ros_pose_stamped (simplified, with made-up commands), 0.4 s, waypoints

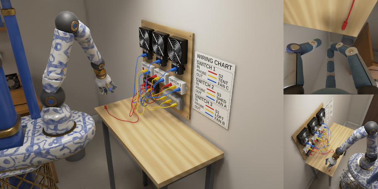R 340 294 114, 17 44 -88, -97 25 -5, 18, tips 0 -34 146, 7 4 147, -8 4 147. Base. Camera 179 -1123 771, 23 87 -44, 96 -28 -4
pose: {position: {x: 0.3400, y: 0.2937, z: 0.1140}, orientation: {x: -0.598, y: 0.765, z: 0.125, w: 0.206}}
gripper: {position: 0.0176}
thumb: {thumb_x: 0.0000, thumb_y: -0.0336, thumb_z: 0.1463}
index: {index_x: 0.0073, index_y: 0.0039, index_z: 0.1468}
middle: {middle_x: -0.0076, middle_y: 0.0039, middle_z: 0.1470}
base: {forward: 0.0000, left: 0.0000, turn_left: 0.000}

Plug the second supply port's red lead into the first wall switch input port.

pose: {position: {x: 0.3156, y: 0.2826, z: 0.0607}, orientation: {x: -0.702, y: 0.672, z: 0.160, w: 0.173}}
gripper: {position: 0.0172}
index: {index_x: 0.0067, index_y: 0.0038, index_z: 0.1464}
middle: {middle_x: -0.0071, middle_y: 0.0041, middle_z: 0.1468}
base: {forward: 0.0002, left: 0.0000, turn_left: 0.000}
